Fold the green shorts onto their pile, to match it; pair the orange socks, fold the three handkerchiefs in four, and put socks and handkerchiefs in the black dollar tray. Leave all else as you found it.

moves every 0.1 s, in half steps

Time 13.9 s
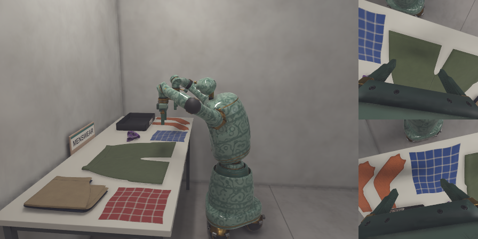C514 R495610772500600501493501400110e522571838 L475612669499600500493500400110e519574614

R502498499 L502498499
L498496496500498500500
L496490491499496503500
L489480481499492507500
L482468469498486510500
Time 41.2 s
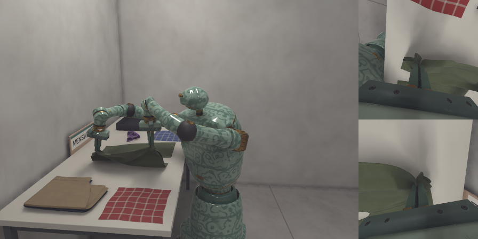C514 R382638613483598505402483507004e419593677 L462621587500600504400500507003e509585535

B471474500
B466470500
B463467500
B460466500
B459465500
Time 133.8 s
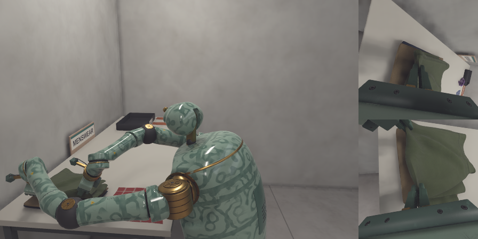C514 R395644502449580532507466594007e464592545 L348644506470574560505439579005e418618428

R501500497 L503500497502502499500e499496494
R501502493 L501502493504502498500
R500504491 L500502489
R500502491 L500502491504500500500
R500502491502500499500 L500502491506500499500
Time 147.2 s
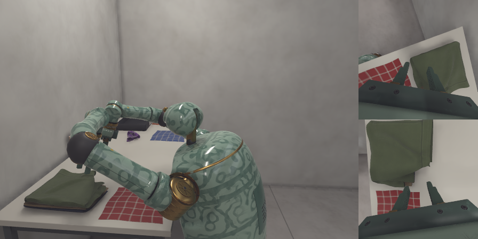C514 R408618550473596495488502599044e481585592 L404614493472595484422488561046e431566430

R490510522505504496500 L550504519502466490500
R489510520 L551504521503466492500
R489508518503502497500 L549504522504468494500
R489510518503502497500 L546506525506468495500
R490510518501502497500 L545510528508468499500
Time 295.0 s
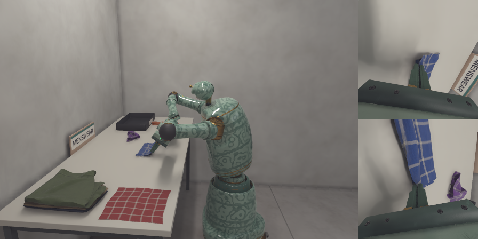C514 R462655699442581506419442508002e491588764 L455655649441581507420441508002e486599574

R528514498501500508500 L527514497499500507500
R524510496500500509500 L523512498501500506500
R519510498501500506500 L519510498501500506500
R514506498502500504500 L516506497501500506500
R511504500501500502500e500488485 L511504500
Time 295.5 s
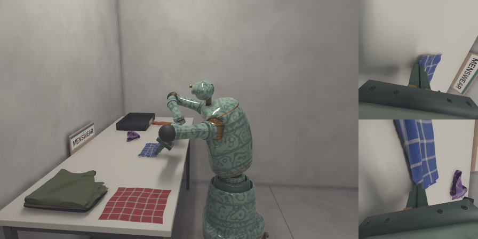C514 R467658698437577507423437508002e489588760 L461659648437577507423436508002e485601575

R509502500e502482486 L506502499
R504500500501500502500
hold
hold
R500496500500500500515 L502496499501500502515
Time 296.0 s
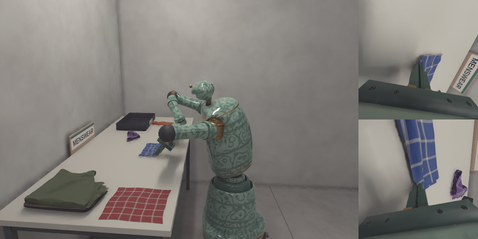C514 R468658698436577507424436508002e489585758 L462659648436577507424436508002e485602575

R502494499 L502494499
R502494499 L502494499500500500500
hold
hold
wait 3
R504500500499500498500 L504500500499500498500
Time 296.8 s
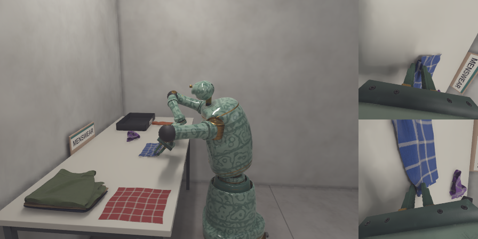C514 R468658698436577507424436508017e489585758 L462658648436577507424436508017e485601575

R511500500498500495500 L511500500499500494500
R519498498497500488500 L517498499500500489500
R523496498499500483503 L523496498497500484503
R525494497498500477500 L525494497496500477500
R523486496497500473505 L523486498497498473505
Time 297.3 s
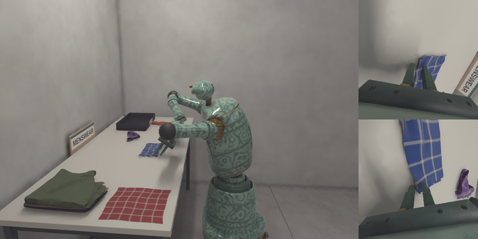C514 R473657698446584506416446509020e490586761 L466658648446584506417445509020e486598575

R517468499496500471500 L519468498498498470500
R513450499496502471504 L513452499498500470503
R510450498495506474500 L511450500497500473500
R508462499495512478503 L508458499496502477500
R503474501495520485500 L504466498497502484500
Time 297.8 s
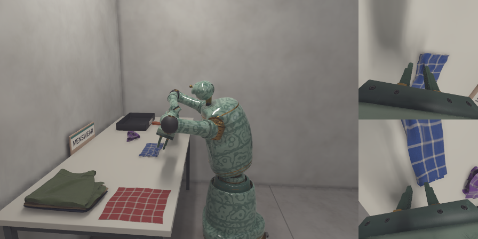C514 R476647697468595503406468514032e493584767 L470648647468595504406468511028e488589574

R499482498496526491503 L501472497498502490500
R498484496495530494500 L502474495499504494500
R498484496495532494503 L501474493499504494503
R496486495495532494500 L500476489499504494500
R495488494495530494503 L497478488498502495500
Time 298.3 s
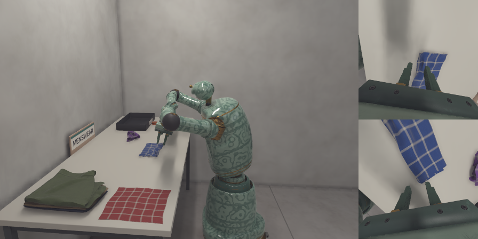C514 R475643696477597506412476540038e492583765 L470641646476597503404475514031e491585572

R494488492495530494500 L496478486498502495500
R494488492494530496503 L498478486499504494500
R491488491494530496500 L496480482499504494500
R489490490495530494503 L495482480499502494503
R488492488495530494500 L493482479498502495500
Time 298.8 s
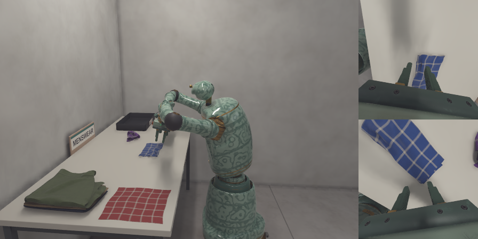C514 R473640694484599507425484564047e491584763 L468635641481598503403481517034e493584569

R487492486495530494503 L492484477498504495500
R486490484495530494500 L492484477499504494500
R484492485495530494503 L493486475499504494500
R484494483494530496500 L491488471499502494500
R482496484494532496503 L489490470498502495503
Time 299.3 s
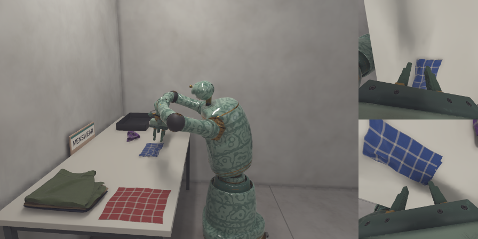C514 R469638690491600505445491583053e489586758 L466632634487599503403487520034e496584565

R480496480495532494500 L489490470498504495500
R478494481495530494503 L488490468498504495500
R478496479496528495500 L487492466499502494500
R478498481494528496500 L488494468500502496500
R481498482496524495500 L489496472498502496500
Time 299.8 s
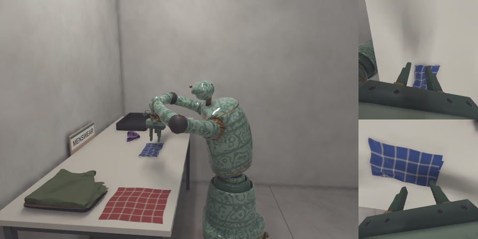C514 R463638685498600502470498595059e487588753 L462630626492600502403492523037e499586562

R483498486497520497500 L490498478498502496500
R489498490497514499500 L493498484
R493498494497508499503 L497498488
L500498496500500500500
hold
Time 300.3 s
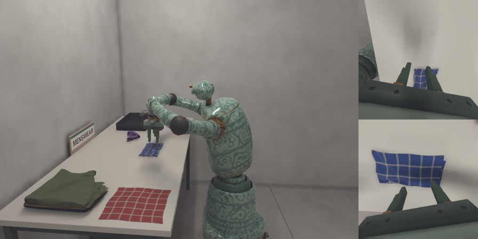C514 R460637682500600499481501598062e486589750 L461630622494600501403494524037e500587560

hold
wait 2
R501504497501502502500
R500510496501504502500
R499518492501506502500
R495526489499510503500
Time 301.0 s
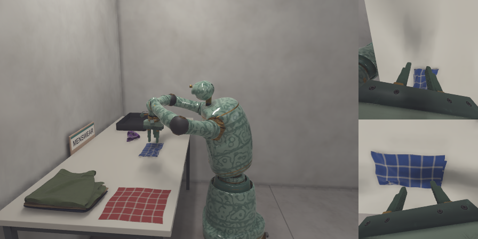C514 R460640681499600500484500599062e486590749 L461630622494600501403494524037e500587560

R494534487500514504500
R493538485500516504500
R494540483501516506500
R492540482501516506500
R493540484500516504500
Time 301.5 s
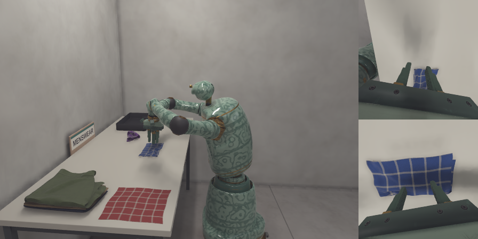C514 R458650677495600501498499600062e484596746 L461630622494600501403494524037e500587560

R493540484500516504500
R493536485500514504500
R496530486500512504500
R499520492500508504500
R498512496499506503500
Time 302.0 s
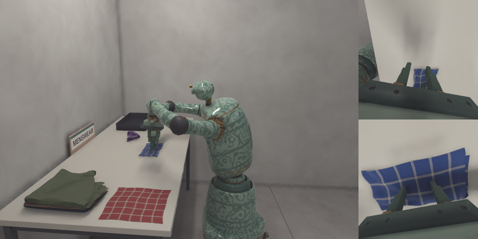C514 R456659674492600501510499600062e483602742 L461630622494600501403494524037e500587560

R499504498
hold
hold
R502500499
R502502499
R500506500
